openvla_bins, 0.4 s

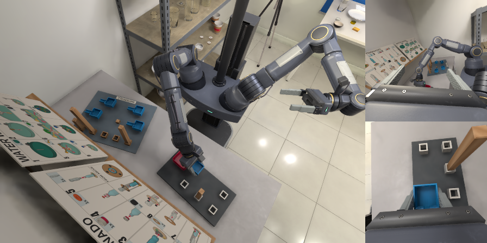R 73 234 952, 34 73 60, -65 64 -41, 52. L 390 -83 706, -99 -9 9, 13 -58 81, 110. Base. Camera 1021, 4 -51 -86

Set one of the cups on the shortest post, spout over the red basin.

128 133 137 128 128 128 98 128 127 128 128 128 128 255 128 128 128
